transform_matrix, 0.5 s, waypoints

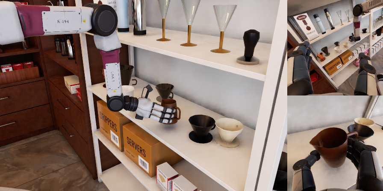R 465 -669 76, 35 -87 -35, -92 -39 8, 59, tips 0 -43 145, 23 33 147, 0 34 147, -23 36 146. L 460 119 404, 30 -95 -8, -88 -24 -41, 126, tips 0 76 145, 23 -74 147, 0 -74 147, -23 -74 147. Camera -433 -729 535, 91 17 -39, 17 -99 -2
right matrix: 0.202 -0.916 0.346 0.465 -0.291 -0.394 -0.872 -0.669 0.935 0.075 -0.346 0.076; gripper: 0.059; thumb: 0.000 -0.043 0.145; index: 0.023 0.033 0.147; middle: 0.000 0.034 0.147; ring: -0.023 0.036 0.146
left matrix: -0.373 -0.878 0.301 0.460 -0.193 -0.244 -0.951 0.119 0.907 -0.413 -0.078 0.404; gripper: 0.126; thumb: 0.000 0.076 0.145; index: 0.023 -0.074 0.147; middle: 0.000 -0.074 0.147; ring: -0.023 -0.074 0.147

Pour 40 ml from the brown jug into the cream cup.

right matrix: 0.156 -0.917 0.367 0.461 -0.341 -0.399 -0.851 -0.673 0.927 0.007 -0.375 0.045; gripper: 0.045; thumb: 0.000 -0.017 0.140; index: 0.023 0.020 0.144; middle: 0.000 0.020 0.144; ring: -0.023 0.023 0.144
left matrix: -0.373 -0.878 0.301 0.460 -0.192 -0.244 -0.951 0.119 0.908 -0.413 -0.078 0.404
